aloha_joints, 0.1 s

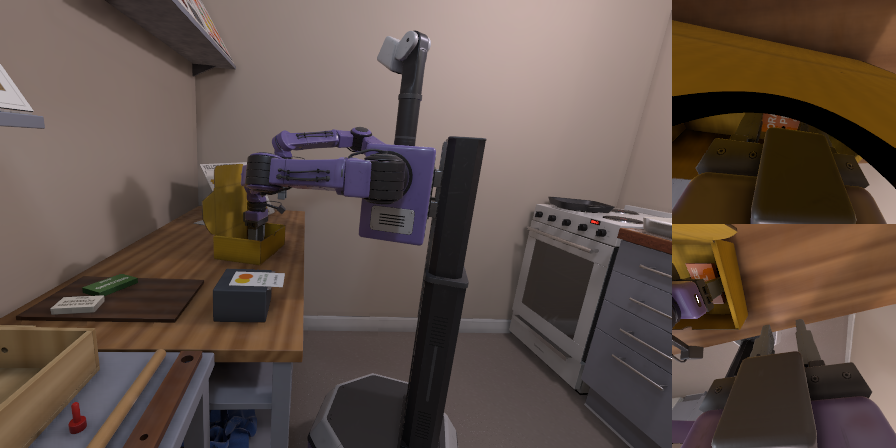R joints 120 43 62 95 -39 -98 58, 529 -207 171, 0 0 -100, 30 -95 0, 34. L joints 89 6 76 68 -59 -91 95, 539 -28 18, 0 0 -100, 11 -99 0, 52. Torso joints 680. Base. Camera -33 971 377, 26 -94 -23, -96 -28 7
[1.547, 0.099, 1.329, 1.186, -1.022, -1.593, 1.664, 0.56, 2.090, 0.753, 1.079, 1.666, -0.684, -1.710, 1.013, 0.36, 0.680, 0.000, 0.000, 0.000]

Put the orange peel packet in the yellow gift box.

[1.547, 0.098, 1.329, 1.185, -1.022, -1.593, 1.664, 0.83, 2.090, 0.752, 1.079, 1.665, -0.684, -1.710, 1.013, 0.36, 0.680, 0.000, 0.000, 0.000]
